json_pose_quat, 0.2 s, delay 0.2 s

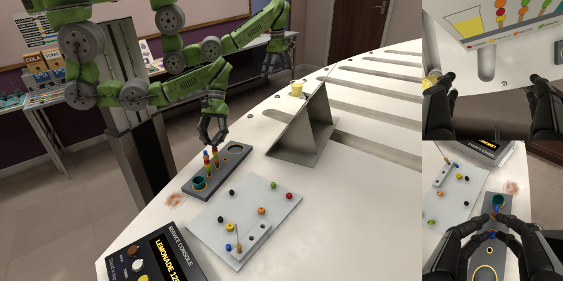R 412 -55 145, 10 -53 -84, -98 -19 0, 9, tips 19 -12 147, 18 13 146, -18 13 147, -18 -13 147. L 447 442 241, 0 0 -100, -28 -96 0, 126, tips 18 74 147, 18 -74 147, -18 -74 147, -18 74 147. Base. Camera 881 -604 595, -55 65 -52, 80 58 -14
{"right": {"position": [0.412, -0.055, 0.145], "rotation": [0.181, 0.742, -0.608, 0.217], "gripper": 0.009, "thumb": [0.019, -0.012, 0.147], "index": [0.018, 0.013, 0.146], "middle": [-0.018, 0.013, 0.147], "ring": [-0.018, -0.013, 0.147]}, "left": {"position": [0.447, 0.442, 0.241], "rotation": [0.000, -0.990, 0.141, 0.000], "gripper": 0.126, "thumb": [0.018, 0.074, 0.147], "index": [0.018, -0.074, 0.147], "middle": [-0.018, -0.074, 0.147], "ring": [-0.018, 0.074, 0.147]}, "base": [0.000, 0.000, 0.000]}

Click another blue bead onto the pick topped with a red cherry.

{"right": {"position": [0.412, -0.055, 0.147], "gripper": 0.021, "thumb": [0.019, -0.019, 0.147], "index": [0.018, 0.019, 0.146], "middle": [-0.018, 0.016, 0.144], "ring": [-0.018, -0.016, 0.144]}}
